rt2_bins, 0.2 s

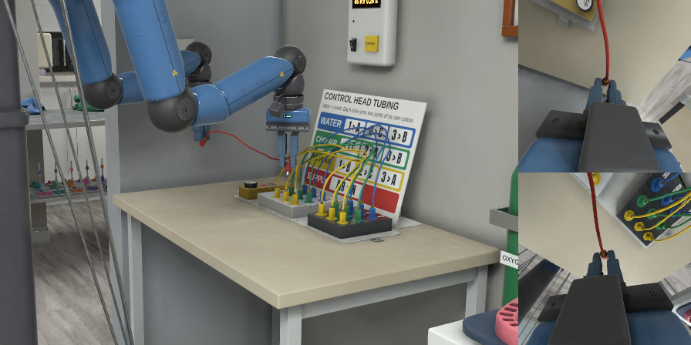R 490 -127 166, 3 4 -100, 78 -62 0, 14. L 485 317 165, 1 -5 -100, -98 -22 0, 14. Base. Camera -380 -1514 466, 49 85 -20, 87 -50 1

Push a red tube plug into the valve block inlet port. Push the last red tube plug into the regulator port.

0 139 141 131 133 124 99 254 139 124 131 122 126 136 255 128 128 128
